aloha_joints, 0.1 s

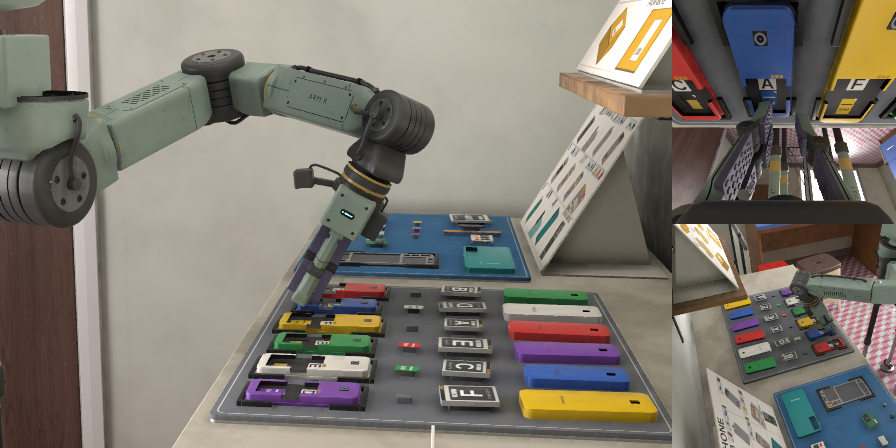R joints -61 106 90 114 -125 -104 -45, 557 40 41, -47 7 -88, -14 -99 0, 25. Torso joints 589. Base. Camera 551 -1239 369, 3 98 -19, 100 -3 1
[-1.065, 1.855, 1.567, 1.990, -2.176, -1.814, -0.794, 0.21, 0.589, 0.000, 0.000, 0.000]

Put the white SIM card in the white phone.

[-1.060, 1.852, 1.571, 1.985, -2.170, -1.813, -0.793, 0.21, 0.589, 0.000, 0.000, 0.000]
